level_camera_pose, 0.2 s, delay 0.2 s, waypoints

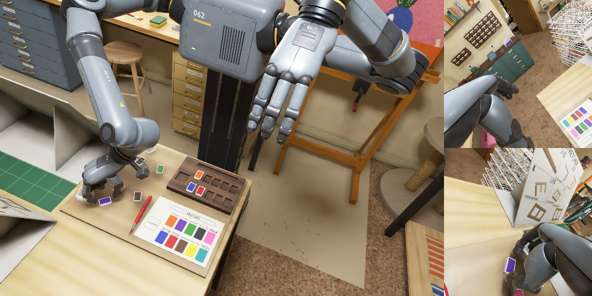R -217 697 487, 1 100 0, -96 1 -26, 22, tips 17 20 124, 26 73 125, 6 44 75, -13 40 67. L 122 288 396, 0 100 0, 43 0 90, 96, tips 17 13 122, 29 -106 123, 6 -107 125, -18 -107 121. Camera 742, 10 70 71, 99 -14 0
R446674372501600500404501474022t500500500i500500500m500500500r500500500 L531572349500600500543500590096t500500500i500500500m500500500r500500500

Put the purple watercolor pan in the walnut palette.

R445677372500600500404500473021t500501500
